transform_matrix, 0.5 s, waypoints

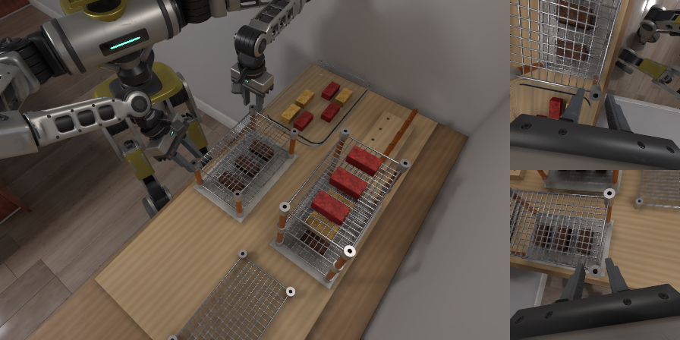R 377 7 161, 39 32 -86, 64 -77 0, 36. L 297 245 158, 1 0 -100, -95 -31 -1, 36. Base. Camera 840 -101 828, -44 28 -85, 56 83 -1
right matrix: 0.660 0.642 0.390 0.377 0.554 -0.767 0.325 0.007 0.508 0.002 -0.862 0.161; gripper: 0.036
left matrix: 0.308 -0.951 0.006 0.297 -0.951 -0.308 0.002 0.245 0.000 -0.006 -1.000 0.158; gripper: 0.036
base: 0.000 0.000 0.000

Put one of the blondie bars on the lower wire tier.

right matrix: 0.768 0.451 0.455 0.434 0.389 -0.893 0.228 -0.072 0.509 0.002 -0.861 0.191
left matrix: 0.308 -0.951 0.007 0.311 -0.951 -0.308 0.002 0.337 0.000 -0.007 -1.000 0.160; gripper: 0.044
